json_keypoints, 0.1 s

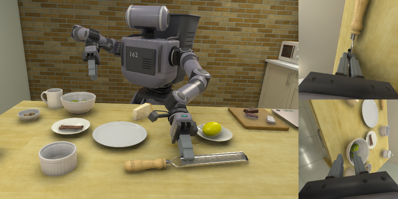R 536 30 137, 41 45 -79, 67 44 60, 30. L 701 591 23, 66 59 -47, -33 -32 -88, 10. Camera 1197 787 362, -79 -53 -32, -57 82 5
{"right": {"points": [486.0, -24.0, 232.0, 518.8, 18.7, 121.8, 552.5, 40.6, 151.7]}, "left": {"points": [621.8, 520.5, 78.9, 696.1, 586.2, 9.6, 706.2, 596.1, 36.4]}}

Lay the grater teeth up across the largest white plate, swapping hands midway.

{"right": {"points": [486.5, -23.8, 231.6, 519.3, 18.9, 121.4, 553.0, 40.7, 151.3]}, "left": {"points": [621.6, 520.0, 75.6, 696.3, 586.4, 7.8, 705.4, 595.3, 32.0]}}
